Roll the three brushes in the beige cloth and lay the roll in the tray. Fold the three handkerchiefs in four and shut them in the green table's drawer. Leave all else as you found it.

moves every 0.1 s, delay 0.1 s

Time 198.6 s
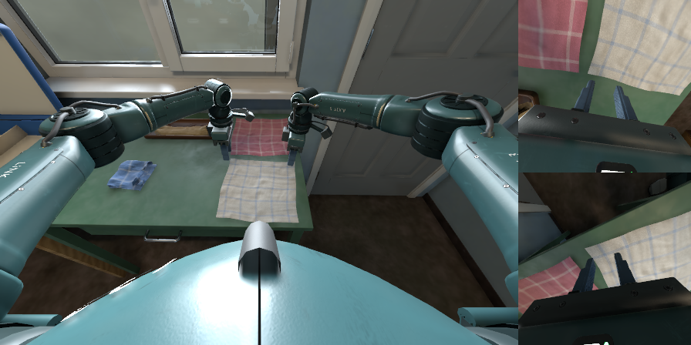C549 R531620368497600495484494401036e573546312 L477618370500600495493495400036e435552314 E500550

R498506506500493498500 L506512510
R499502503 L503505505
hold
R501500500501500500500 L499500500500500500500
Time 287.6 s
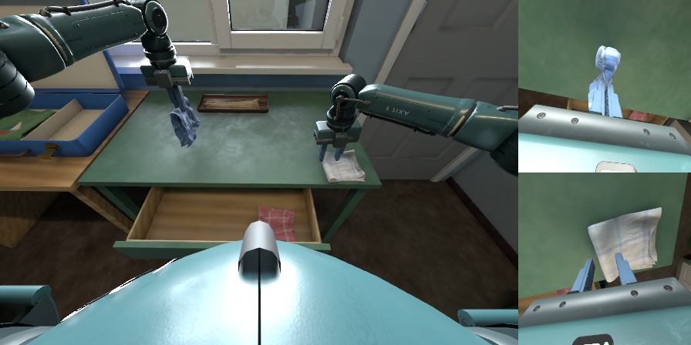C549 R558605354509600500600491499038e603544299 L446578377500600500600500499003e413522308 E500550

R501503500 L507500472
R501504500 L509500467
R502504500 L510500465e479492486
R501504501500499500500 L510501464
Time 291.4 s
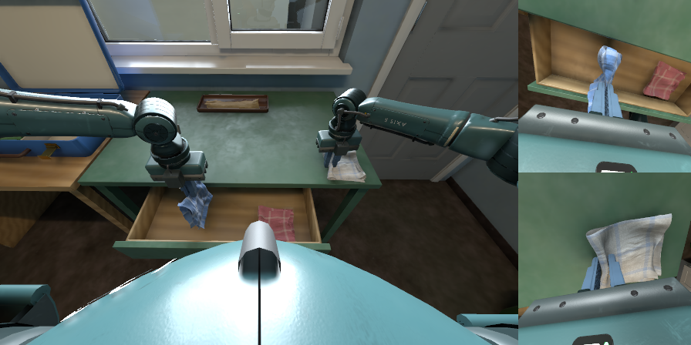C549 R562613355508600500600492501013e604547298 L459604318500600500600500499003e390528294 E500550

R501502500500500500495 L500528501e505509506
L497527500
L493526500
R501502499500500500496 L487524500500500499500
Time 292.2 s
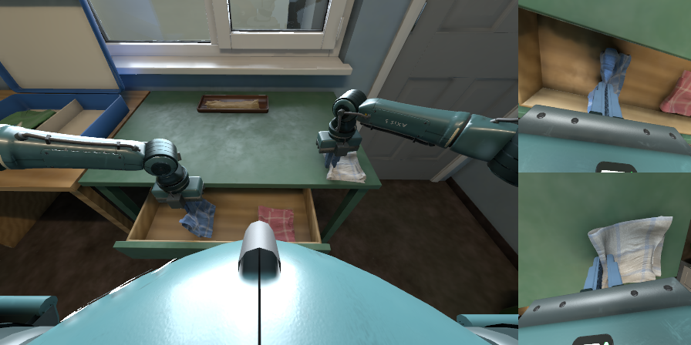C549 R562614355508600501600492501011e604547298 L451624318504600500600496499003e385537290 E500550

L480518500500500497500
L481519499500500496500
L481520500500500496500
L482520500500500496500
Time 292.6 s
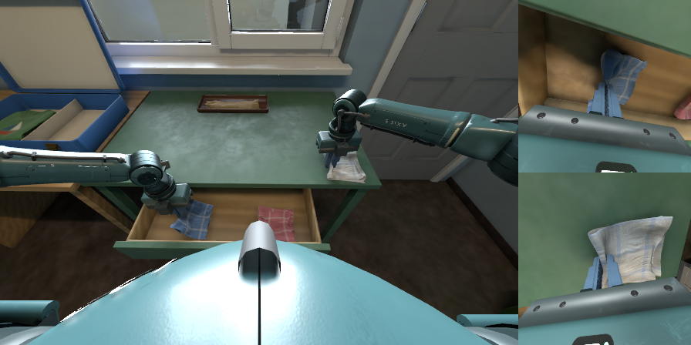C549 R562614355508600501600492501011e604547298 L443632318509600500600491499003e380541284 E500550

L484518500500500496500
L488514500
L492509500500500499500
hold
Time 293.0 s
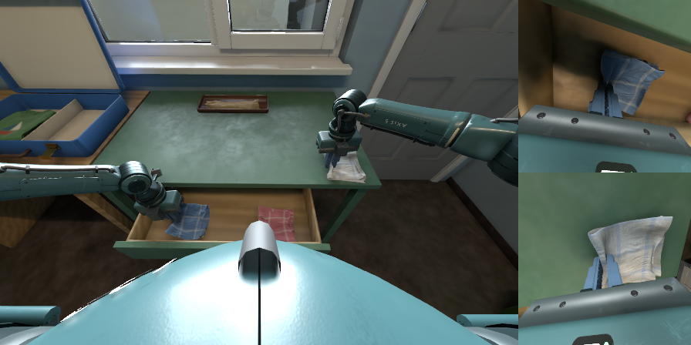C549 R562614355508600501600492501011e605547298 L437639318513599500599487499003e378543280 E500550

hold
L500500500
hold
R501502500499500499490 L500500500500500499519
R501500500
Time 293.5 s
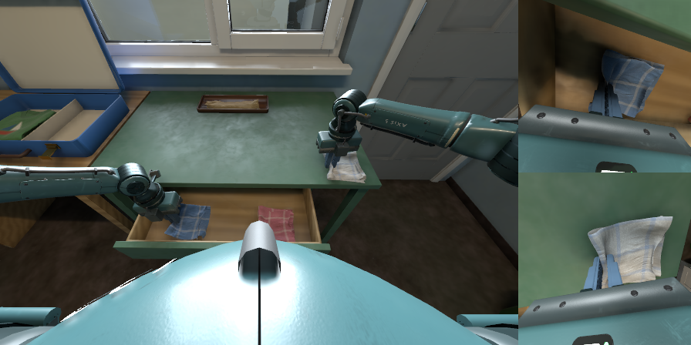C549 R562614355508600501600492501011e604547298 L437639318514599500599486499004e378543280 E500550

R502498500500500500500 L500501500500500500500
R503493500500500502500
R503488500 L500500500
R503486500500500502500 L496498500500500501500e500495501
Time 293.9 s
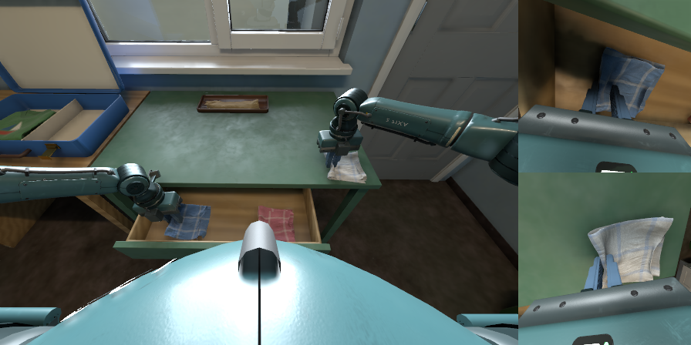C549 R563612355507600500600493501009e605546297 L436640318514599500599486499022e378543280 E500550

R503485500 L492495500500500502500
R503484500500500501500 L489489500500500503500
R503484499500500501500 L487482499500500505500
R503486499500500502500 L490476499500500505500
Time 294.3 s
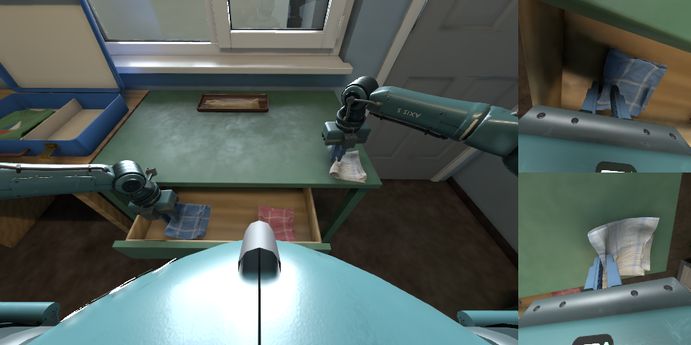C549 R564605355505600500600495501009e607543296 L433636318510599500599490499022e376539278 E500550

R504485500 L493473500500500504500
R503485500500500501500 L495472500
R504485499500500501500 L496471499499501500500
R505486499 L498471499500503499500
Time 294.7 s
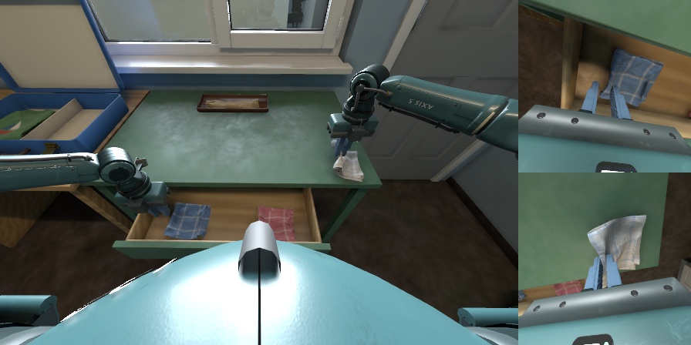C549 R565599354503600500600497501009e609541294 L430624318506600500600494499022e374536273 E500550

R505486499500501501500 L498471498500504499500
R505486499499501501500 L496472497500505498500
R505486499500501502500 L494474496500507497500e493493482
R505485499 L493478493501511496500e493495480
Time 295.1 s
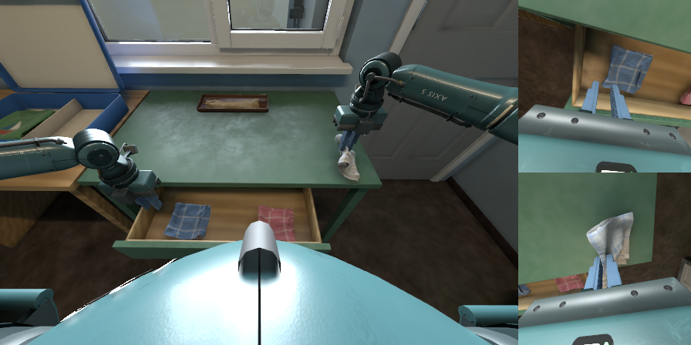C549 R568593354501600500600499500009e611539293 L428612317508600500599492492022e371533266 E500550

R504485498 L491482491501514494500
R502485498 L490487490501516492500
R501486498 L490490490501516492500
R501485497 L491492489501515492500
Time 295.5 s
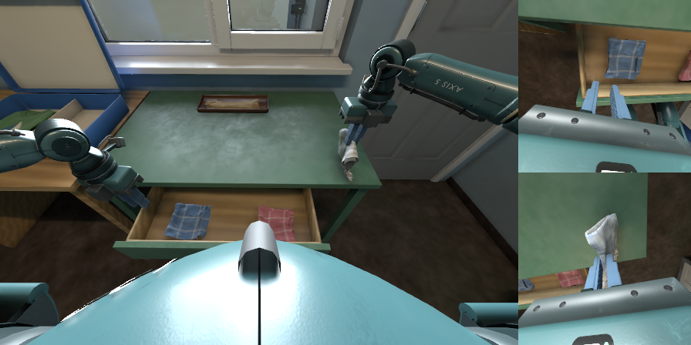C549 R569587353500600501600500499009e612537292 L424606313516599499595484472022e368535255 E500550

R500485496 L491494489502515491500
R498486495 L491496490503515491500
R497487494 L491497490503515491500
R497488493 L492498490503514492500
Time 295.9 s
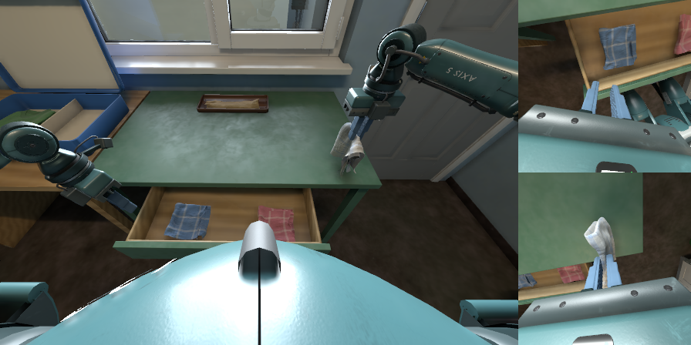C549 R568581351500600501600500500009e613535291 L420603309528596497584474452022e366537246 E500550

R497489493 L492499490504513492500
R497491495 L494499492503510494500
R498494497 L496500495502506496500
L498500498501503498500
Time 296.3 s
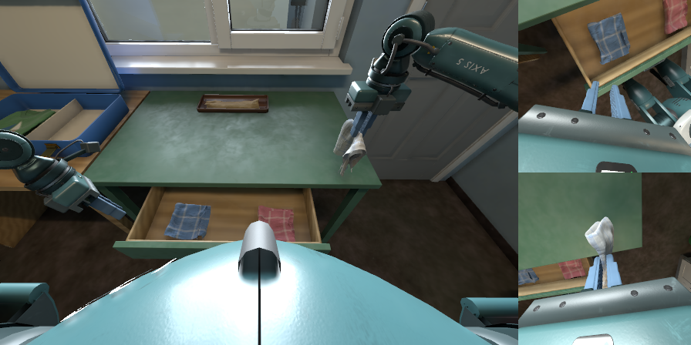C549 R567576349500600501600500499009e613533291 L417602305537593495572468438022e366539240 E500550

hold
hold
hold
hold
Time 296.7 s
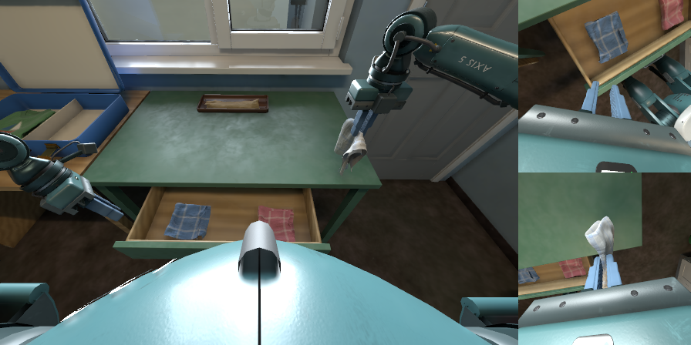C549 R567576349500600501600500499009e613533291 L416602305538592495570468436022e365539239 E500550

hold
hold
hold
hold
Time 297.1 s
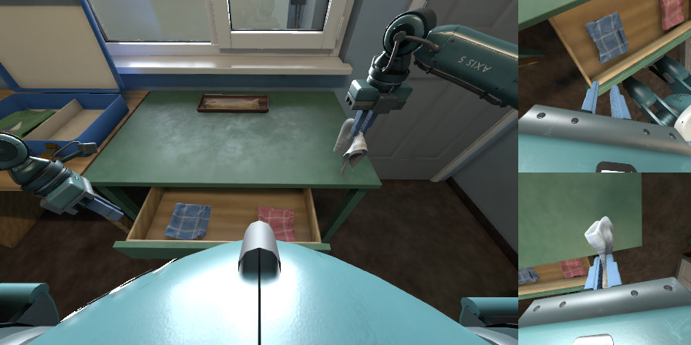C549 R567576349500600501600500499009e613533291 L416602305538592495570468437022e365539239 E500550

hold
hold
R495500497
R490500494
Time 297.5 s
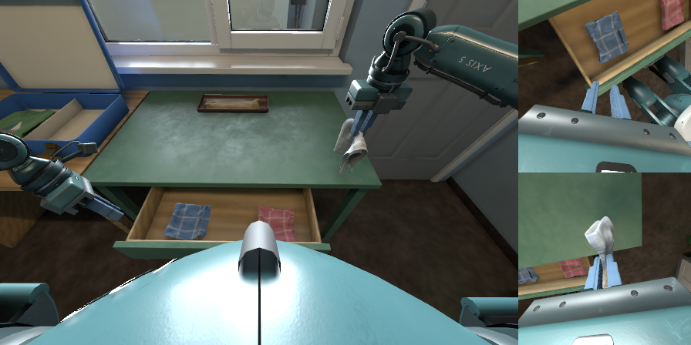C549 R567576348500600501600500499009e613533291 L416602305538592495570468437022e365539239 E500550

R482500489
R475500485
R470500482
R469500481499500501500
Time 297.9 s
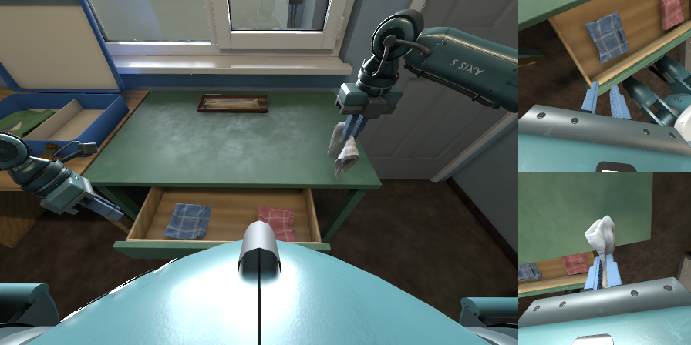C549 R557576343501600501600499499009e611533293 L416602305538592495570468437022e365539239 E500550

R469501481
R468501482
R467501483e486495511
R467501483
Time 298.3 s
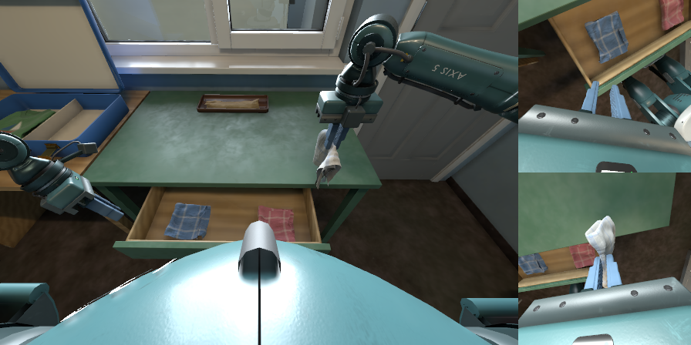C549 R543576335500600500600500499009e606533297 L416602305538592495570468437022e365539239 E500550

R468501483
R467501483
R467502484
R467503485
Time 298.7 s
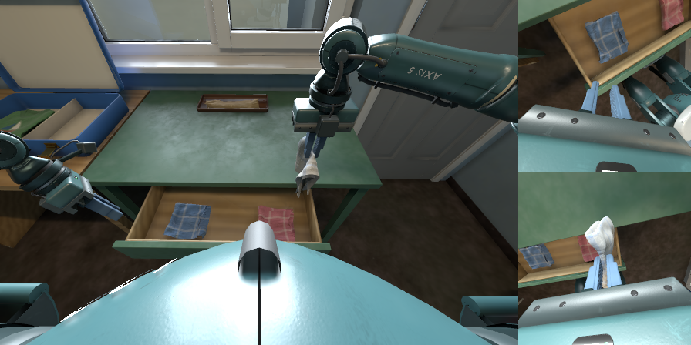C549 R529577329500600500600500499009e599532302 L416602305538592495570468437022e365539239 E500550

R467504485
R467505485
R466506486
R466506488
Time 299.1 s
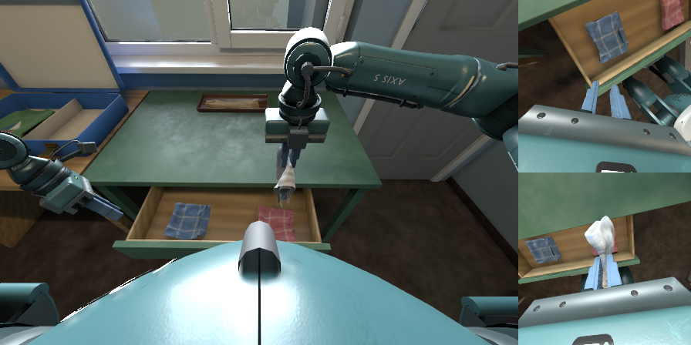C549 R515579323500600500600500499009e588532308 L416602305538592495570468437022e365539239 E500550

R467508489
R467510489
R469512491
R471513492
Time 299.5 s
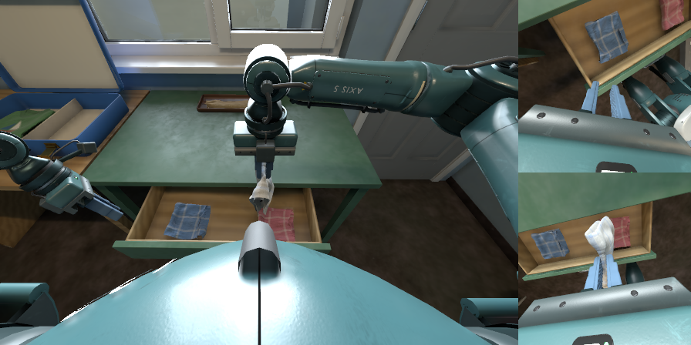C549 R501583319500600500600500499009e575534312 L416602305538592495570468437022e365539239 E500550

R478511494
R486507497
R494503499
hold
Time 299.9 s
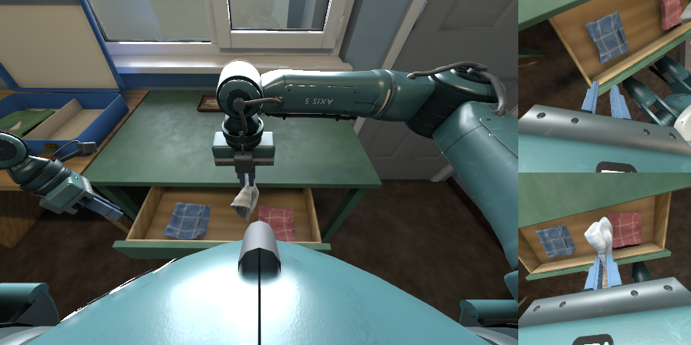C549 R494586317500600500600500499009e569535313 L416602305538592495570468437022e365539239 E500550

R500500500
hold
hold
hold
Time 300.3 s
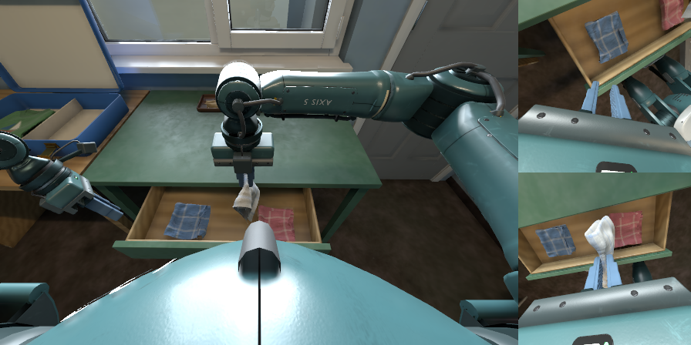C549 R494586317500600500600500499009e569535313 L416602305538592495570468437022e365539239 E500550

hold
hold
hold
hold
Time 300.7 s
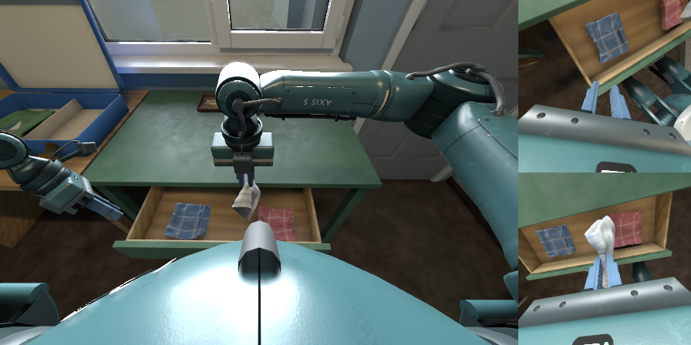C549 R494586317500600500600500499009e569535313 L416602305538592495570468437022e365539239 E500550

hold
hold
hold
hold
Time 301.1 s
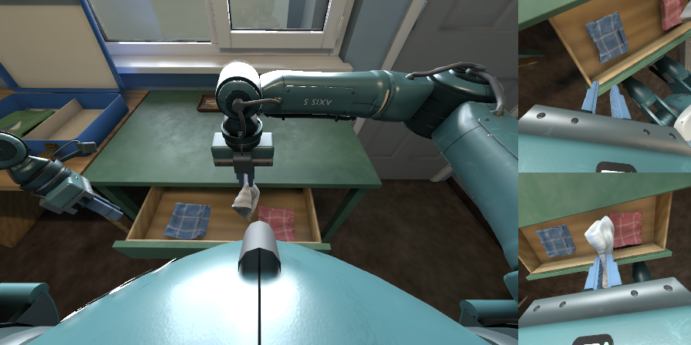C549 R494586317500600500600500499009e569535313 L416602305538592495570468437022e365539239 E500550

hold
hold
hold
hold
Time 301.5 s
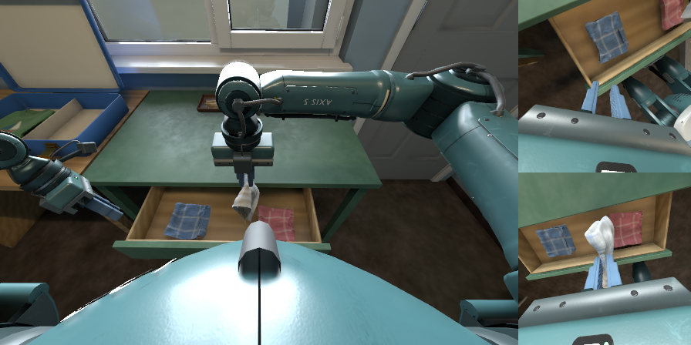C549 R494586317500600500600500499009e569535313 L416602305538592495570468437022e365539239 E500550

hold
hold
hold
hold
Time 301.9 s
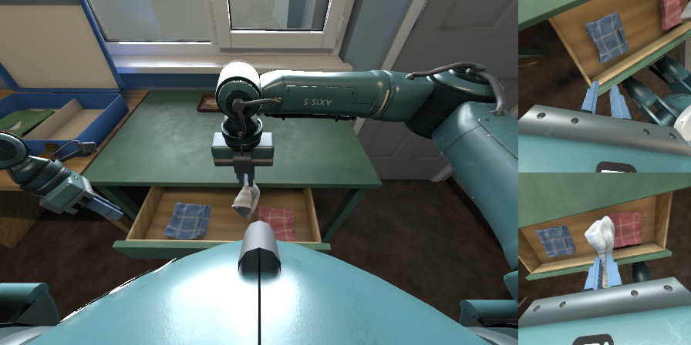C549 R494586317500600500600500499009e569535313 L416602305538592495570468437022e365539239 E500550

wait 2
R502503499
R503507499
R506513498
R508517498
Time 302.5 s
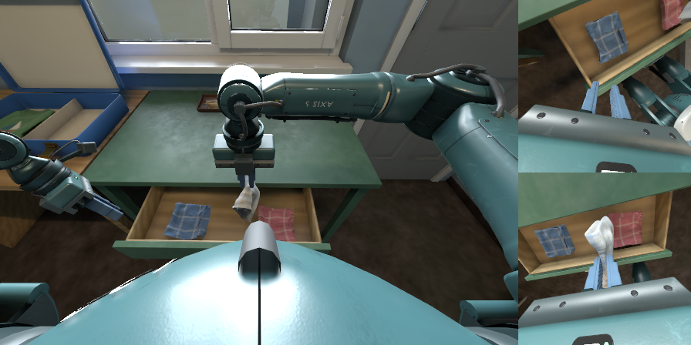C549 R495588317499600500600501499009e570537313 L416602305538592495570468437022e365539239 E500550

R508521497
R506522498
R504523499
R503524500
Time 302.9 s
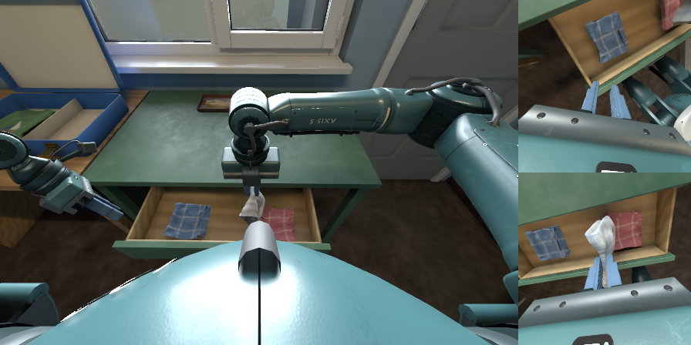C549 R498597316500600500600500499009e573542313 L416602305538592495570468437022e365539239 E500550

R501524500
R500524500
R494522500500501499500
R489519500
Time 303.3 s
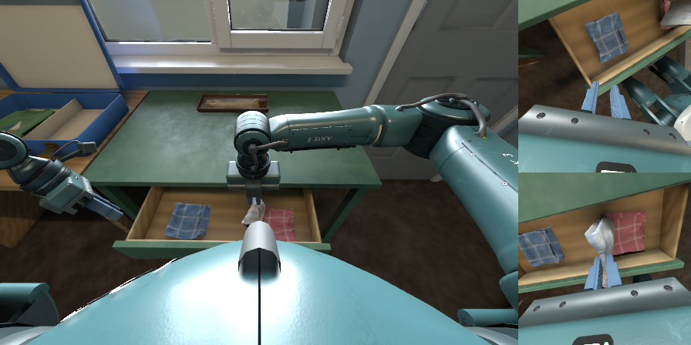C549 R498607316500600500600500499009e572547312 L416602305538592495570468437022e365539239 E500550

R484517501500500498500
R483515501500499498500
R481514501500500497500
R481514500501500497500
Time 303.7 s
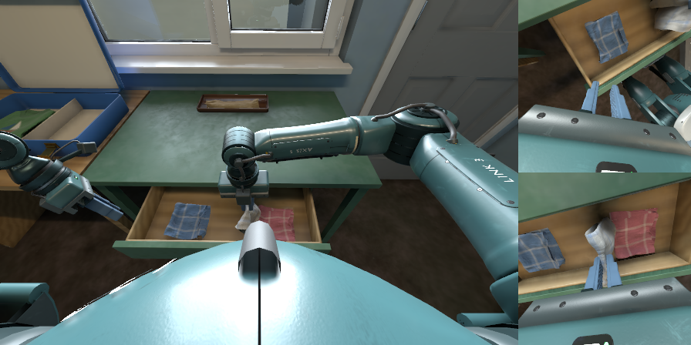C549 R492614316503600500600497499009e563550313 L416602305538592495570468437022e365539239 E500550

R482515500501500497500
R483516501500500497500
R484517501500500496500
R485518500500500496500
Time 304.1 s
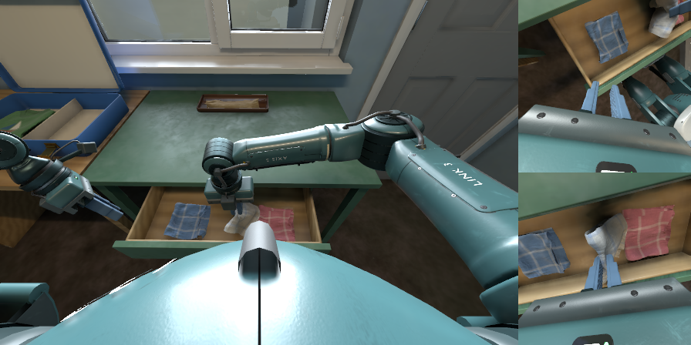C549 R484621317508600500600492499009e552553312 L416602305538592495570468437022e365539239 E500550

R486518500500500496500
R486518501500500495500
R487519501501500495500
R487519501501500496500
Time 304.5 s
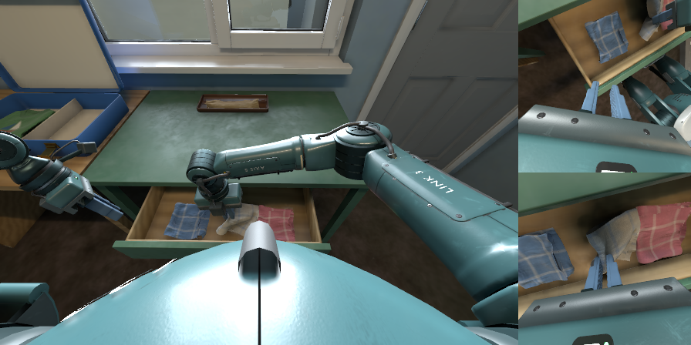C549 R478629317515599500599485499009e541557310 L416602305538592495570468437022e365539239 E500550

R488519501500500497500
R489518501500500497500
R492514500
R495509500
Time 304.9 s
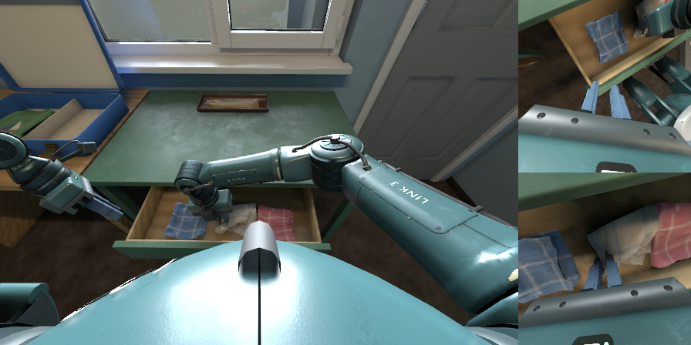C549 R474636317520598500598480499009e533561306 L416602305538592495570468437022e365539239 E500550

R498504500500500500500
R499501500
hold
hold
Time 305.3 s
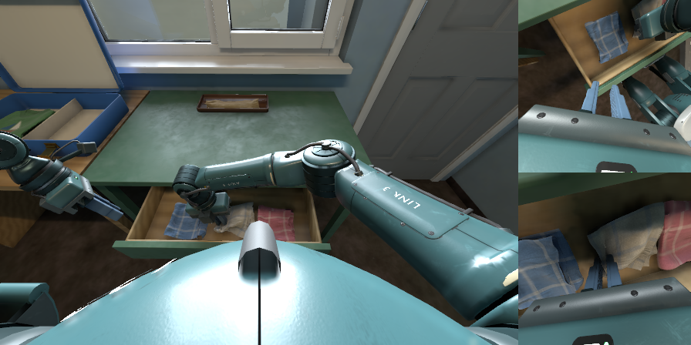C549 R473638317521598500598479499009e532561306 L416602305538592495570468437022e365539239 E500550

hold
hold
hold
hold
R500500500500500500517
